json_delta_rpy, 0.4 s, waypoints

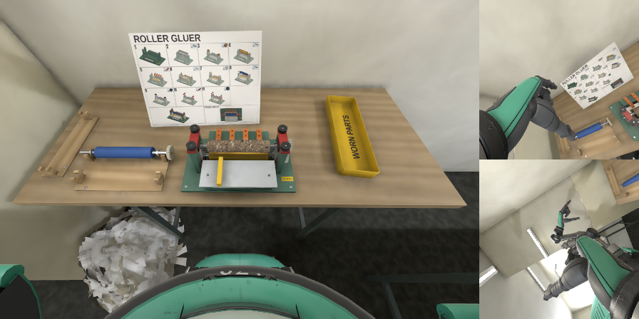R 396 -99 1470, -22 59 77, 32 79 -52, 72, tips 15 -12 123, 15 106 124, 6 44 75, -10 40 66, -22 39 59. L 493 267 1307, 0 0 -100, -100 0 0, 72, tips 15 12 123, 15 -105 124, 6 -44 74, -10 -40 66, -21 -40 60. Base. Head 0 50. Camera 122 0 1300, 55 0 -83, 0 -100 0

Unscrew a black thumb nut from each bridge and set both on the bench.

{"right": {"position": {"x": 55.5, "y": 30.4, "z": -35.3}, "rotation": {"roll": 17.8, "pitch": 34.8, "yaw": 3.1}, "thumb": {"thumb_x": -0.2, "thumb_y": 0.3, "thumb_z": 0.1}, "index": {"index_x": 0.9, "index_y": 0.1, "index_z": 0.4}, "middle": {"middle_x": 0.3, "middle_y": -0.2, "middle_z": 0.6}, "ring": {"ring_x": -0.2, "ring_y": -0.1, "ring_z": 0.6}, "little": {"little_x": 0.3, "little_y": -0.3, "little_z": 0.6}}, "left": {"position": {"x": -0.7, "y": 0.7, "z": 0.6}, "rotation": {"roll": -0.3, "pitch": -0.1, "yaw": 0.0}, "thumb": {"thumb_x": -0.1, "thumb_y": -0.3, "thumb_z": 0.1}, "index": {"index_x": -0.1, "index_y": -0.3, "index_z": 0.5}, "middle": {"middle_x": 0.2, "middle_y": -0.5, "middle_z": 0.1}, "ring": {"ring_x": 0.0, "ring_y": 0.0, "ring_z": -0.2}, "little": {"little_x": 0.0, "little_y": 0.4, "little_z": 0.5}}, "base": {"forward": -0.1, "left": 0.0, "turn_left": 0.0}}
